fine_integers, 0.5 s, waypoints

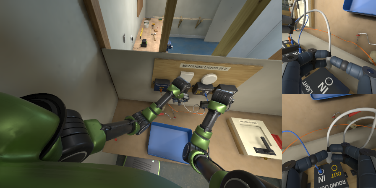R 560 -336 388, 29 18 -94, -6 98 17, 4, tips 0 -11 127, 12 9 129, -12 11 130. L 577 -186 377, 22 -63 -74, -16 73 -67, 4, tips 0 11 126, 12 -10 129, -12 -10 130. Base. Camera 102 20 1022, 56 17 -81, 29 -96 0
55971,-33644,38770,-452,28281,2501,378,0,-1082,12656,1151,946,12917,-1152,1066,12994,57724,-18578,37652,-3402,27748,-10501,390,0,1081,12626,1152,-992,12938,-1151,-1045,13036,0,0,0

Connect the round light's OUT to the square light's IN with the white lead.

64472,-32406,35351,-3587,30357,226,0,0,434,11623,1152,-226,12206,-1152,-292,12232,62201,-18022,35453,-1534,28316,-10170,0,0,-319,11711,1152,202,12266,-1152,370,12231,0,0,0
